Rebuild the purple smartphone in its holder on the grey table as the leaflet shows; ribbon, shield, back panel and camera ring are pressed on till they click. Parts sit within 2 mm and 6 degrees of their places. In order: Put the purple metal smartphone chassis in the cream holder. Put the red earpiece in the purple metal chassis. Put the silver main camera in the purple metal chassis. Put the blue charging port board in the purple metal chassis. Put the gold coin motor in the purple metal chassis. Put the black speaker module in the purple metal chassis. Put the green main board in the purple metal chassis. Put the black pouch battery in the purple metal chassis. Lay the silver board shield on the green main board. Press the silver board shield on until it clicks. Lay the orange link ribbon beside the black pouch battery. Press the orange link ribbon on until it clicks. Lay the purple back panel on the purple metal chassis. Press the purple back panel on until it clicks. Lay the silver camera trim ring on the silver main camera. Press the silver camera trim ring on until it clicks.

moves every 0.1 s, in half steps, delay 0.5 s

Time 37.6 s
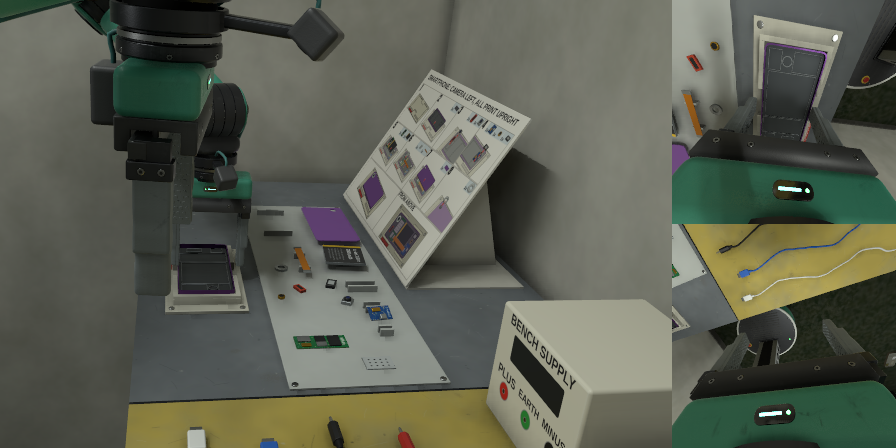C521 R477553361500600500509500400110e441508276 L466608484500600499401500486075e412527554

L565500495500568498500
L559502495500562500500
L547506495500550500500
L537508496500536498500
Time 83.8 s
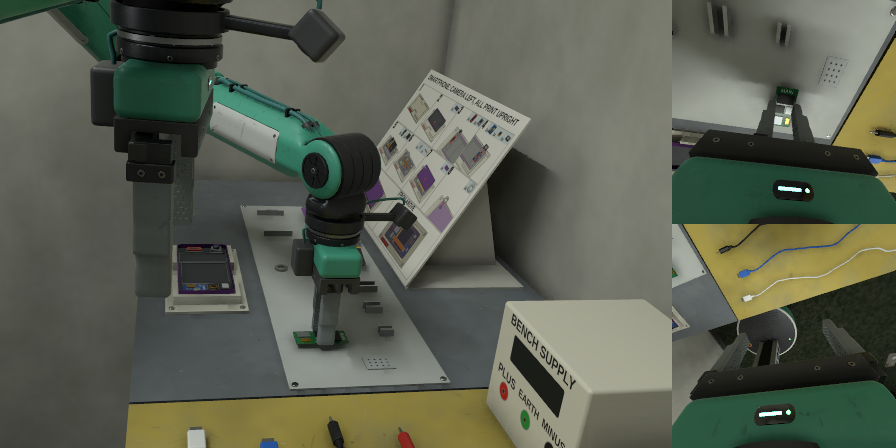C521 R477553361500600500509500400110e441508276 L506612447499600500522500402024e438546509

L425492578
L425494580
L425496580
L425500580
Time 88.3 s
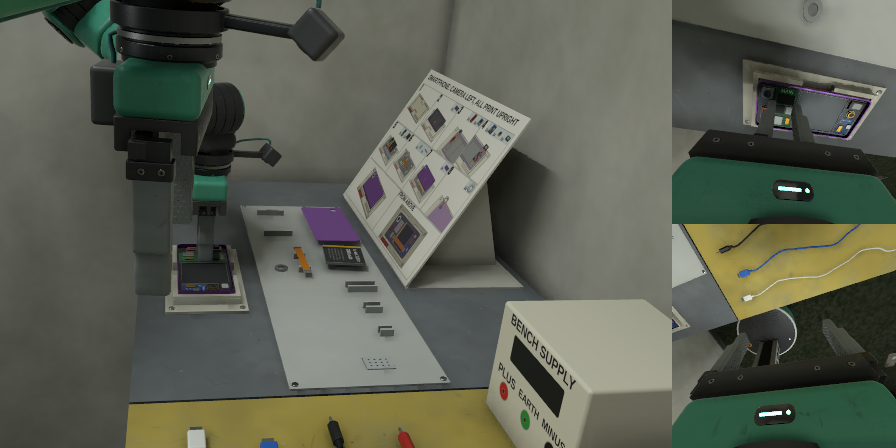C521 R477553361500600500509500400110e441508276 L462611494499600500523501403024e397532556

hold
hold
L498500500
L498502500
L498502500
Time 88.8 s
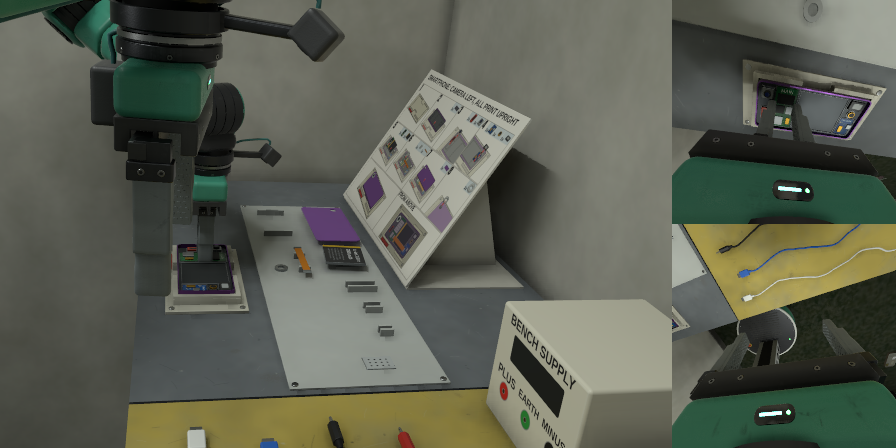C521 R477553361500600500509500400110e441508276 L462611494499600501523501403024e397533555

L498502500
hold
hold
L498500500500500500503
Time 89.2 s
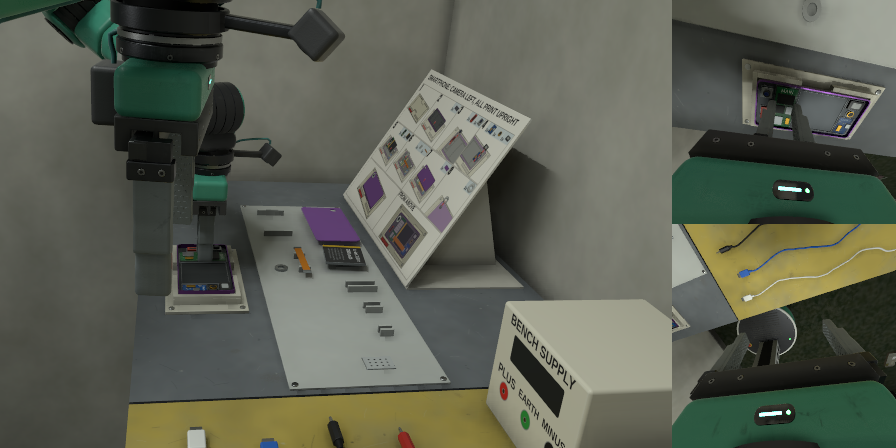C521 R477553361500600500509500400110e441508276 L462611494499600500523501403024e397533555

L498500498
L498496498
L498488500
L508478503
L525470509500502500500
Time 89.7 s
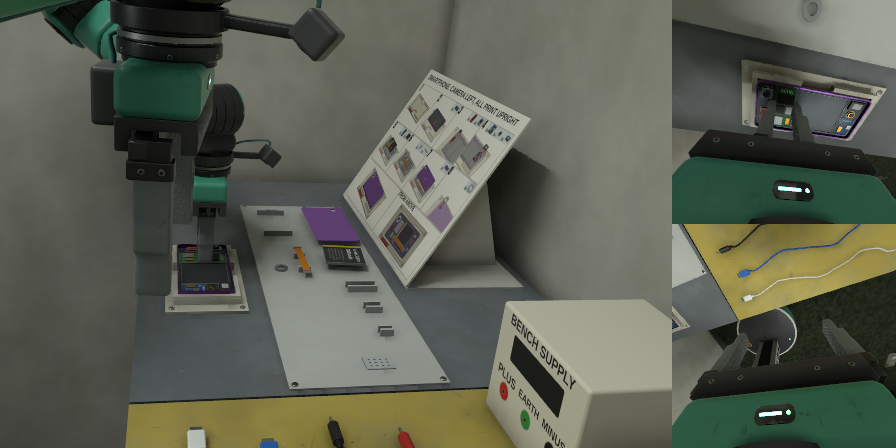C521 R477553361500600500509500400110e441508276 L462611494499600500523501403024e397533555

L549470515500504500512
L572476522500506500500
L589484528500506500529
L597490531500506498500
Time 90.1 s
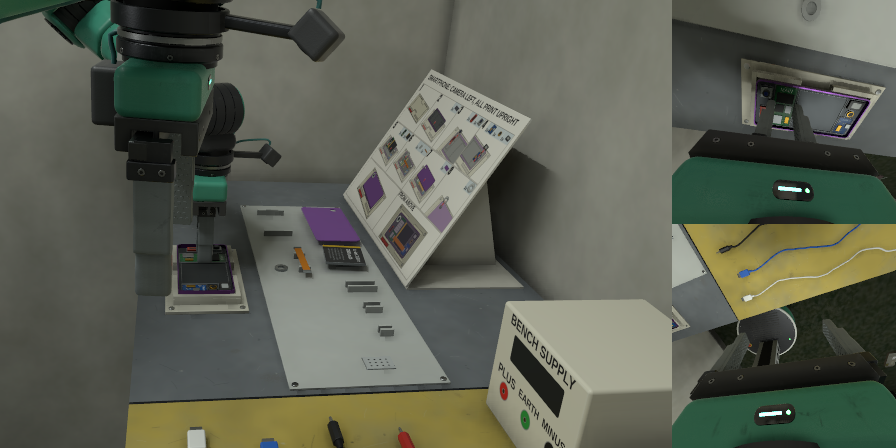C521 R477553361500600500509500400110e441508276 L462610494498600500523501403027e398532556

L599494531500508498514
L599496531500508500500
L595500531502506500500
L589502528502506498500e562496465
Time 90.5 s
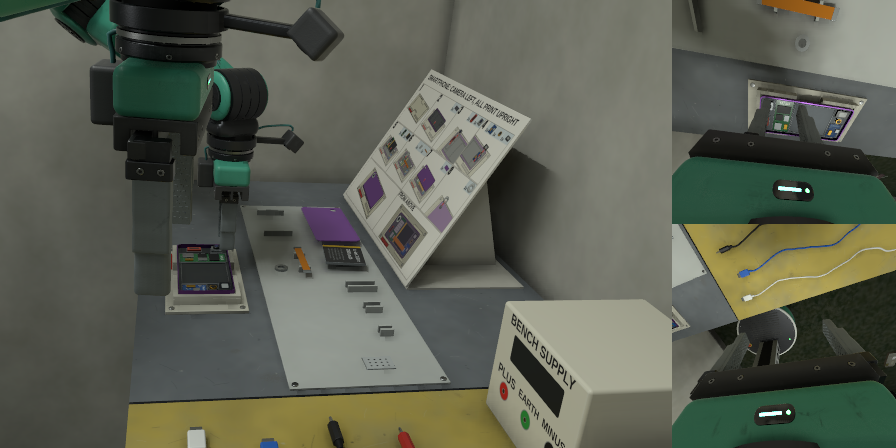C521 R477553361500600500509500400110e441508276 L474605497498600500520501402049e405531554

L576504525500506498500e556494468
L558504519500504498500
L537508512
L517510506
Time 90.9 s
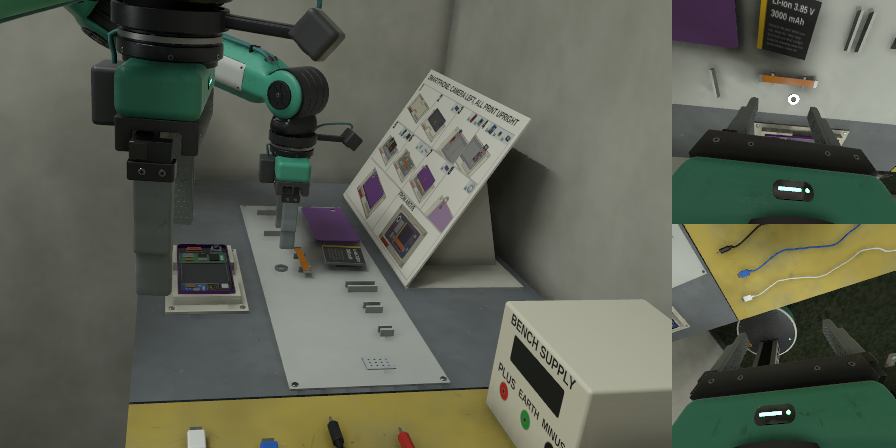C521 R477553361500600500509500400110e441508276 L495604504498600500514500401073e418532547

L506510503
L500506502
hold
hold
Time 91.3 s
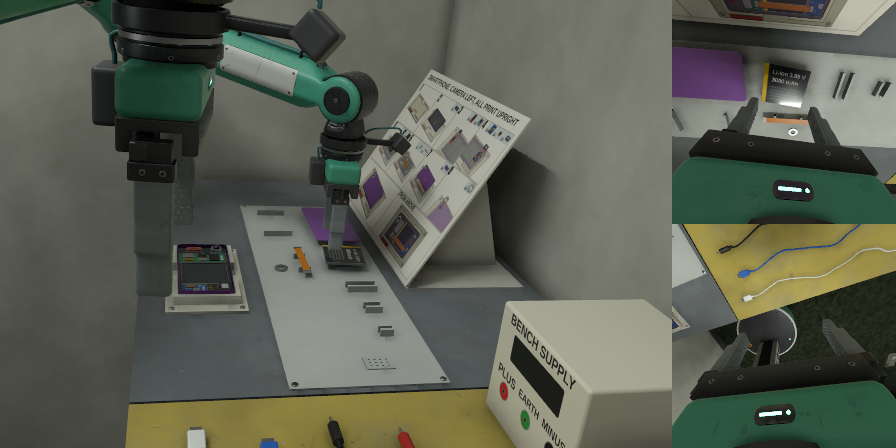C521 R477553361500600500509500400110e441508276 L510605509498600500511500401073e427531541

hold
L498504500
L498508500
L498514500
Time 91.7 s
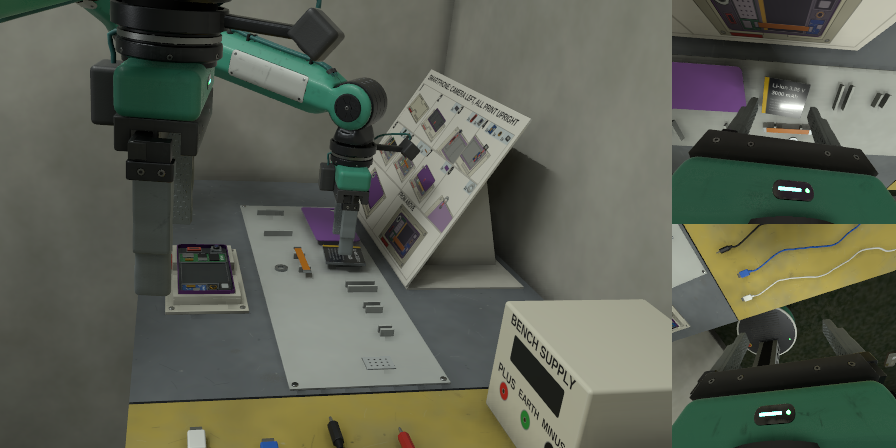C521 R477553361500600500509500400110e441508275 L512607510499600501511501401073e427532540

L498516500
L498514500500502498500
L498508500
L498504500
hold
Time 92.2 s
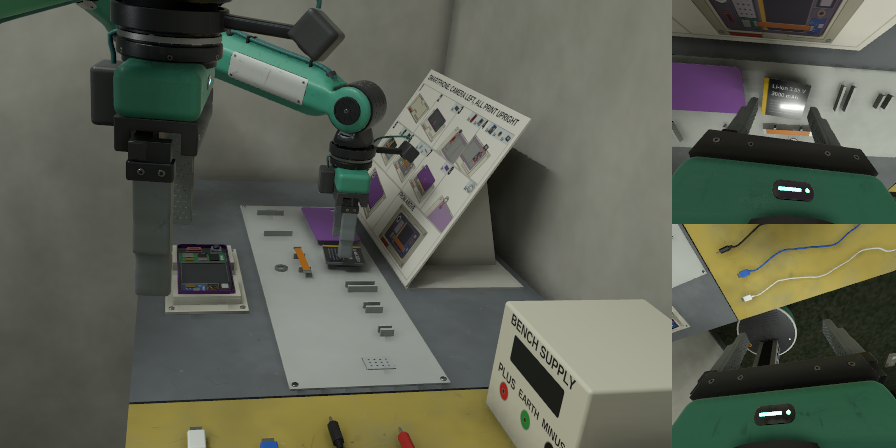C521 R477553361500600500509500400110e441508275 L512609510499600501511501401073e427533540

hold
L498498500500500500492
hold
hold
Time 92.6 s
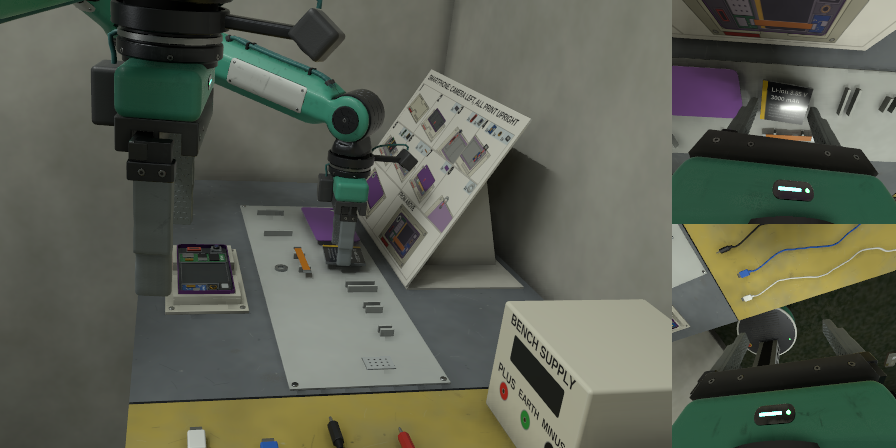C521 R477553361500600500509500400110e441508276 L512612510499600501510501401073e427534539

hold
hold
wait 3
L498490500
L496482500
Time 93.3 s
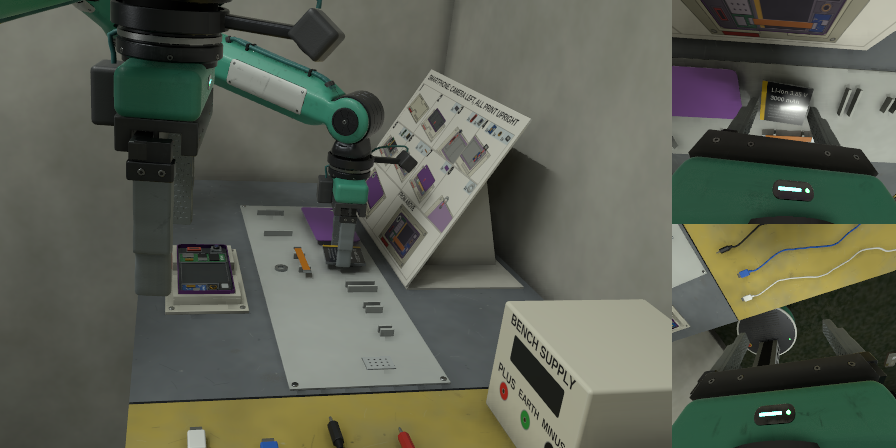C521 R477553361500600500509500400110e441508276 L512612510499600501510501401067e427534539

L483476492500498500500
L468476482
L447480470500498500500
L430484460500496500500
L417490452500494500500
L407494447498494500500e457504521
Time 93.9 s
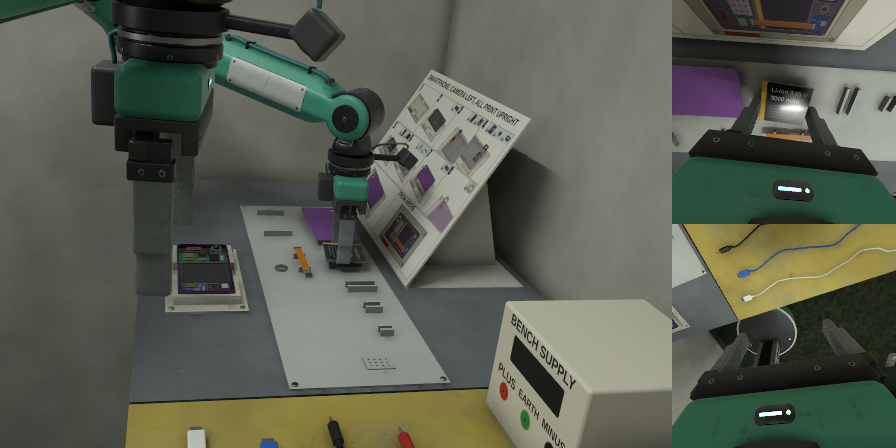C521 R477553361500600500509500400110e441508276 L511609509499600501511501401067e426533540

L402496445498494500500e458504519
L404498445500492500500e460508514
L408502445500492502500
L415504450500494502500
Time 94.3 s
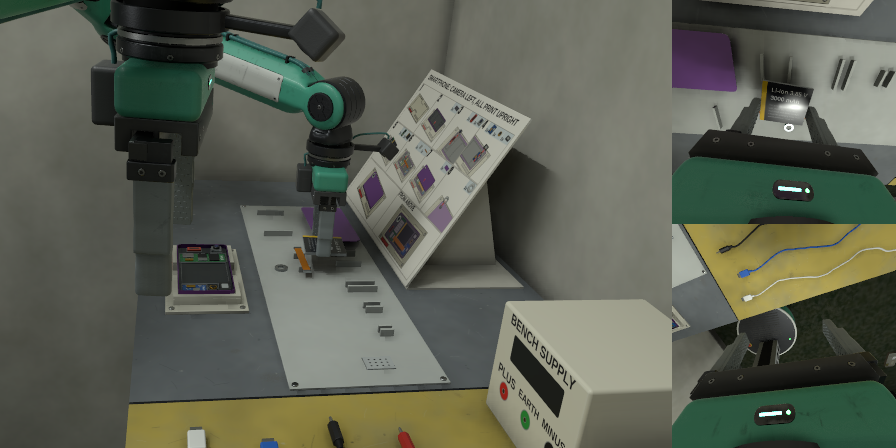C521 R477553361500600500509500400110e441508275 L498606501500600501514501401067e418534545

L428504458500496500500
L441506465500496500500
L457506475
L468508482
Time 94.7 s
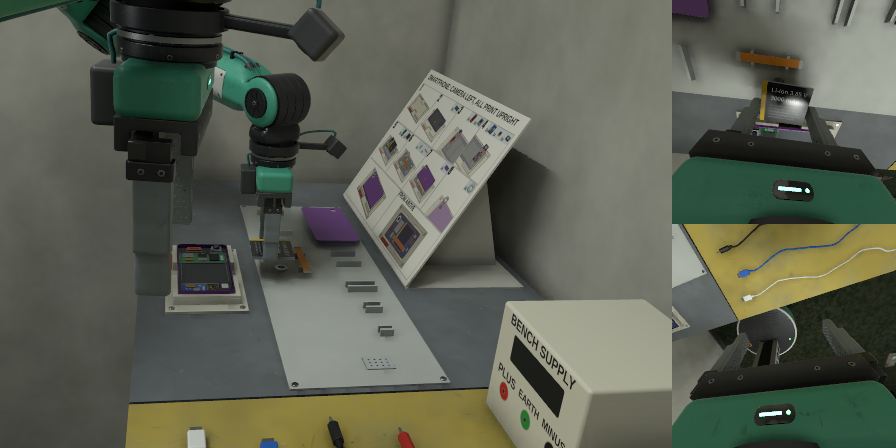C521 R477553361500600500509500400110e441508276 L480606491500600501518501402067e409535549

L481508490
L492510497
L498506500
hold
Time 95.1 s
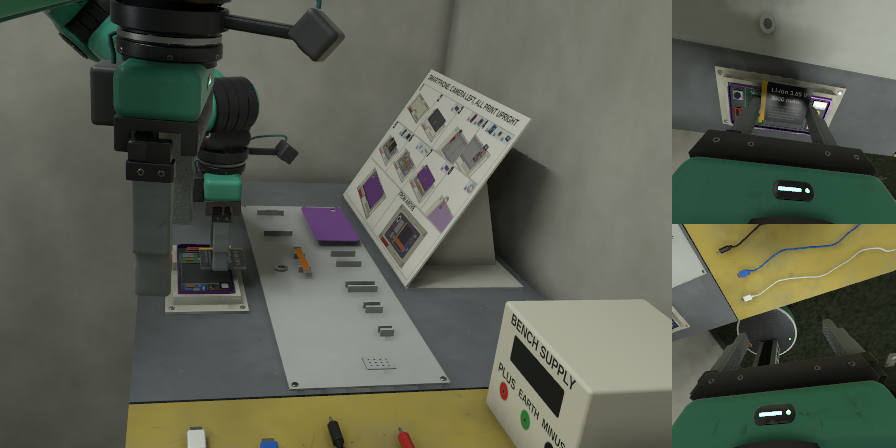C521 R477553361500600500509500400110e441508276 L465607482500600501522501402067e404538549

L498500500
hold
hold
hold
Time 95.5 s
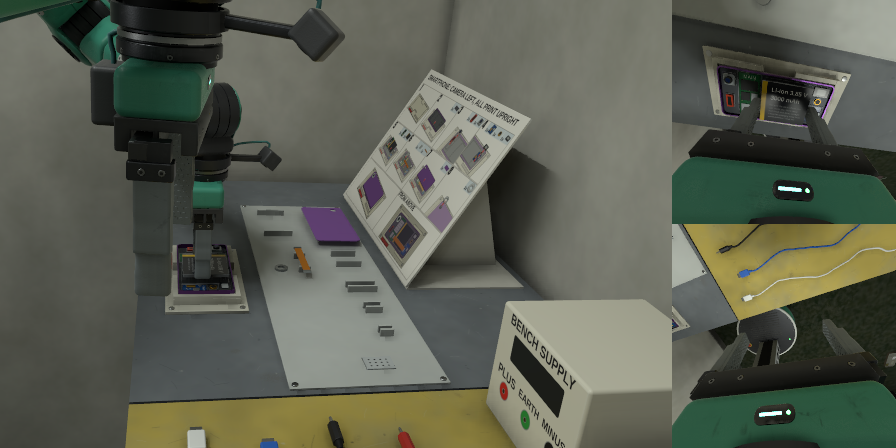C521 R477553361500600500509500400110e441508276 L463609480500600501522501402067e403539549

L498500500
L498504500498500502500
L498506500
L500504500500500500500
L498502500
hold
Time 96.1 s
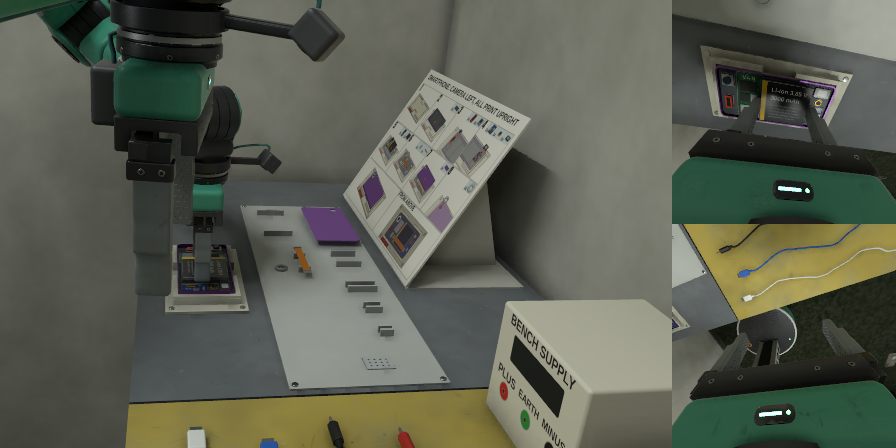C521 R477553361500600500509500400110e441508276 L463610480500600501521501402067e403539548

hold
hold
L498500502500500500503
hold
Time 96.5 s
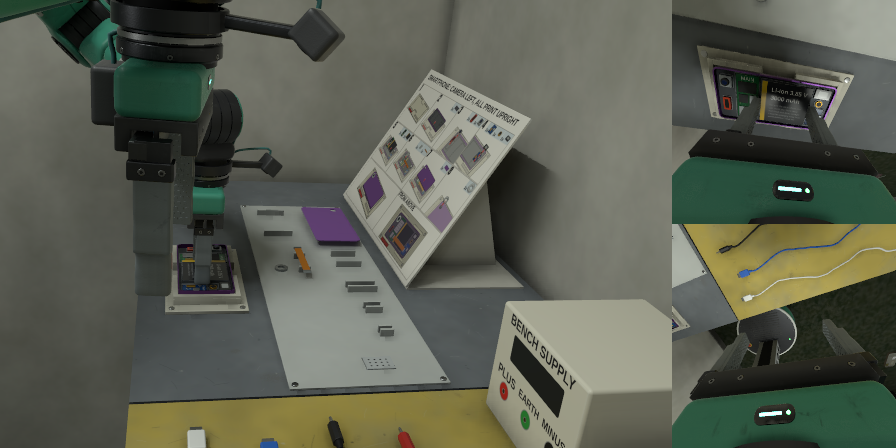C521 R477553361500600500509500400110e441508276 L463611480499600500521501402067e403539548

L498498500
L498492500
L502484498
L515478490
L533478474500500500495
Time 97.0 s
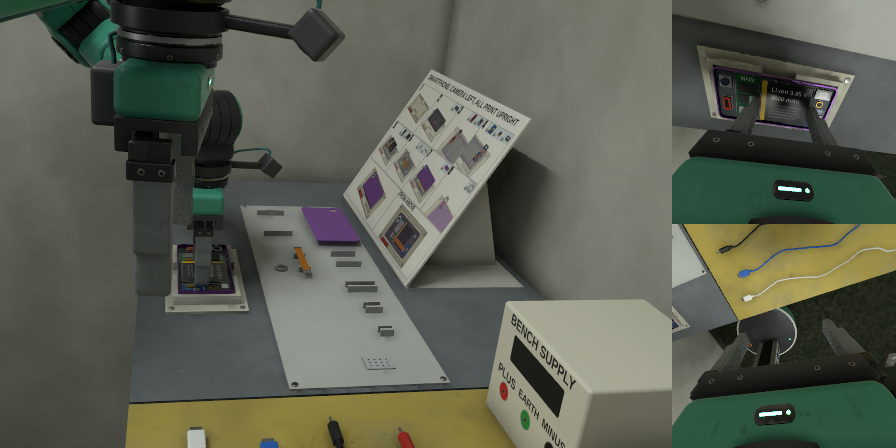C521 R477553361500600500509500400110e441508276 L463611480499600500521501402070e402539548

L553484460
L568488447500500500489
L577492440
L579494438500500498488e576514432
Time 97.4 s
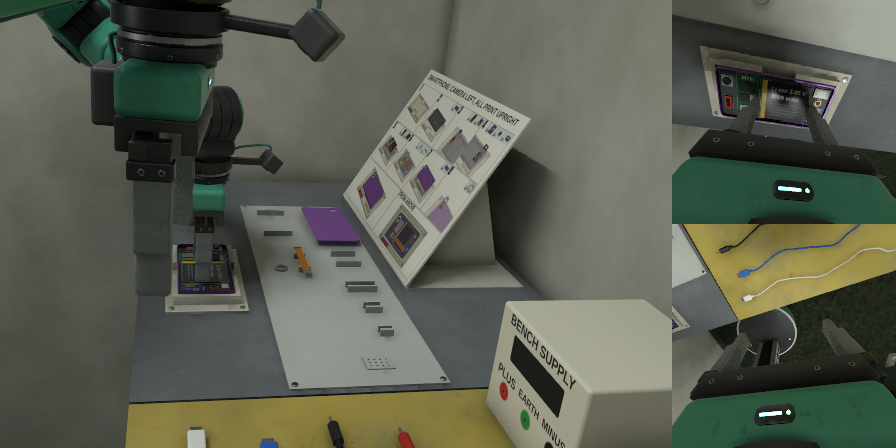C521 R477553361500600500509500400110e441508276 L465608479499600500521501402069e404539548

L580498436
L582498437500500498492
L582498437
L581500439
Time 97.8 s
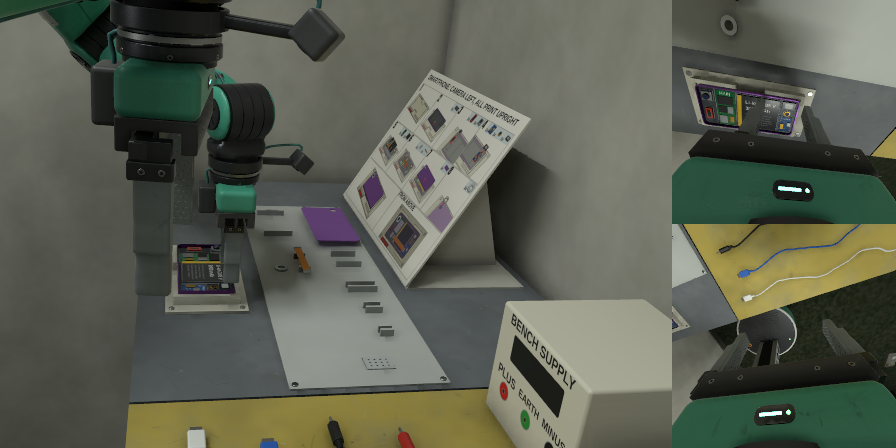C521 R477553361500600500509500400110e441508276 L480606468498600500522501402045e416543537

L581502439
L579504438
L575504442
L566506449
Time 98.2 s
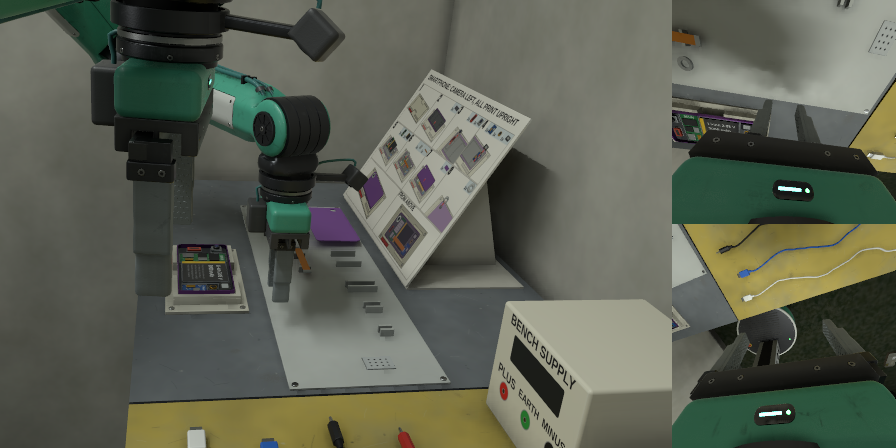C521 R477553361500600500509500400110e441508276 L498606454499600501522501402034e431545521

L553506462
L537508472
L522510486
L507512495
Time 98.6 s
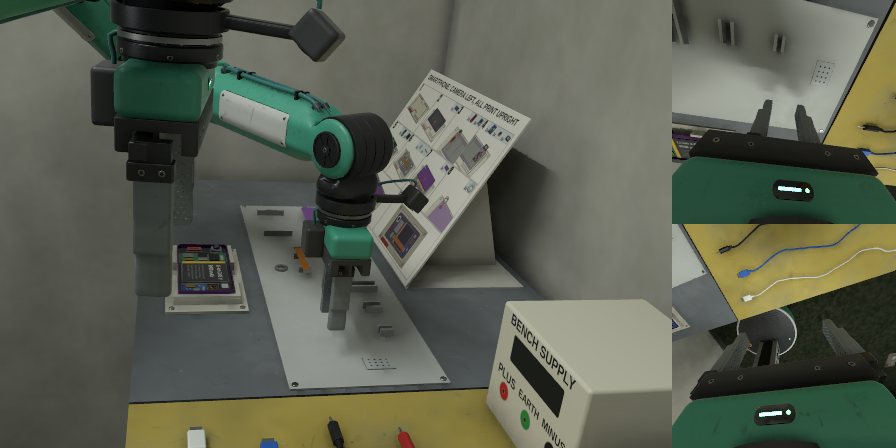C521 R477553361500600500509500400110e441508276 L513607442499600501522501402034e444543503

L502508500
L498504500
L498500502
hold
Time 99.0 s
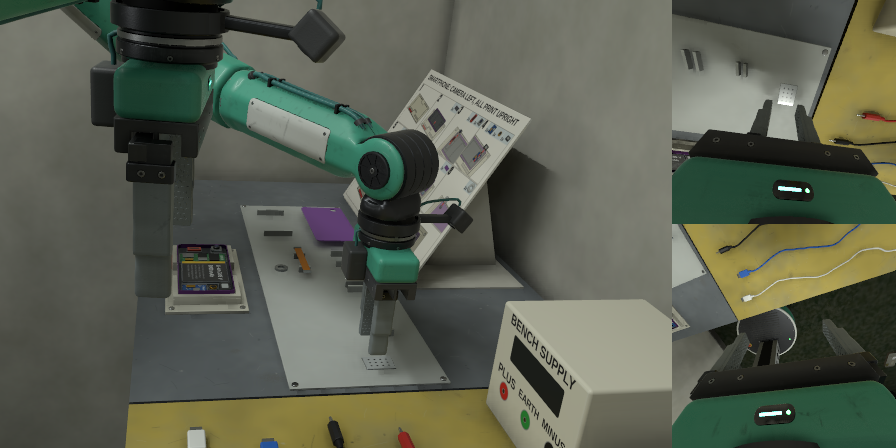C521 R477553361500600500509500400110e441508276 L522610436499600501522501402034e449540491

hold
hold
hold
L498498504
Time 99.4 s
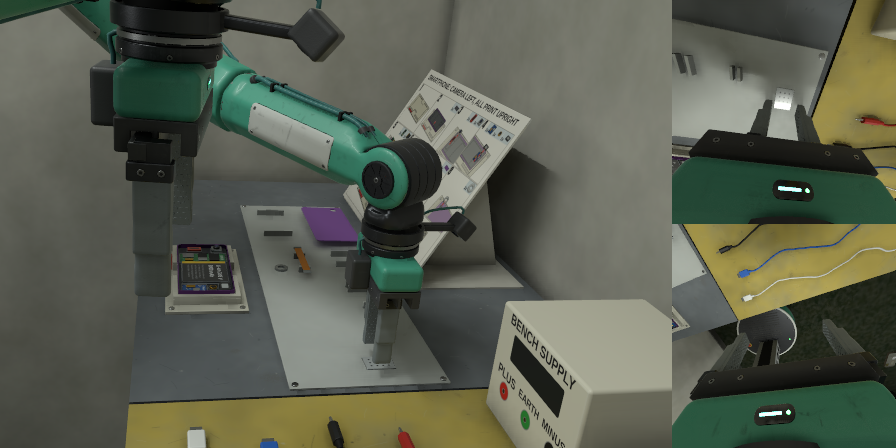C521 R477553361500600500509500400110e441508276 L522611435499600501522501402034e449541491

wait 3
L496502502
L496508502
L498514502
L498516502
L498514502e505496494
